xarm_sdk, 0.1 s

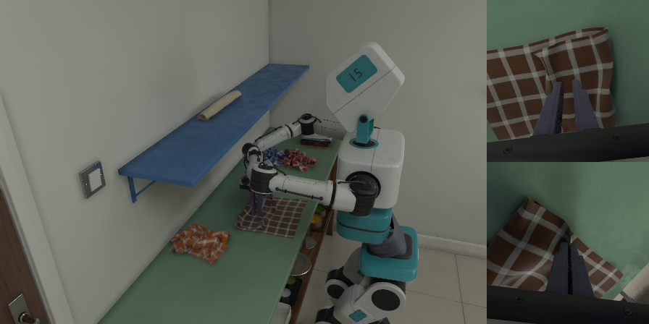R 483 -176 30, -27 -21 -94, -74 -57 34, 2. L 483 8 47, 0 0 -100, 100 0 0, 16. Base. Camera -15 1346 999, 34 -83 -44, -93 -36 -4
right.set_servo_cartesian([482.6, -176.5, 30.3, 159.9, 0.2, -52.4])
right.set_gripper_position(16)
left.set_servo_cartesian([483.3, 8.3, 47.3, -179.8, 0.0, 89.9])
left.set_gripper_position(105)
base.move(0.0, 0.0, 0.0)

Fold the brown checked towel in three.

right.set_servo_cartesian([490.1, -174.7, 23.7, 166.9, 0.6, -52.4])
right.set_gripper_position(0)
left.set_servo_cartesian([483.1, 8.5, 47.2, -179.8, 0.0, 89.9])
left.set_gripper_position(101)
base.move(0.0, -0.1, 0.0)
